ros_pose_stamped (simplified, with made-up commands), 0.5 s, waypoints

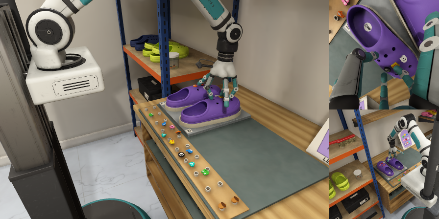R 616 -89 125, -10 0 -99, 99 -11 -10, 51, tips 0 -34 147, 112 -37 129, 20 27 146, -20 27 147, -112 -36 129. Base. Camera 84 -767 541, 34 80 -49, 91 -41 -5
pose: {position: {x: 0.6157, y: -0.0886, z: 0.1253}, orientation: {x: -0.743, y: -0.667, z: 0.039, w: 0.034}}
gripper: {position: 0.0515}
thumb: {thumb_x: 0.0000, thumb_y: -0.0337, thumb_z: 0.1471}
index: {index_x: 0.1123, index_y: -0.0366, index_z: 0.1293}
middle: {middle_x: 0.0199, middle_y: 0.0268, middle_z: 0.1462}
ring: {ring_x: -0.0202, ring_y: 0.0275, ring_z: 0.1466}
little: {little_x: -0.1123, little_y: -0.0363, little_z: 0.1291}
base: {forward: 0.0000, left: 0.0000, turn_left: 0.000}

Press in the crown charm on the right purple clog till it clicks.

pose: {position: {x: 0.6120, y: -0.0884, z: 0.1088}, orientation: {x: -0.743, y: -0.667, z: 0.040, w: 0.034}}
gripper: {position: 0.0529}
thumb: {thumb_x: 0.0000, thumb_y: -0.0338, thumb_z: 0.1471}
index: {index_x: 0.1115, index_y: -0.0366, index_z: 0.1296}
middle: {middle_x: 0.0202, middle_y: 0.0285, middle_z: 0.1473}
ring: {ring_x: -0.0205, ring_y: 0.0275, ring_z: 0.1466}
little: {little_x: -0.1118, little_y: -0.0362, little_z: 0.1299}
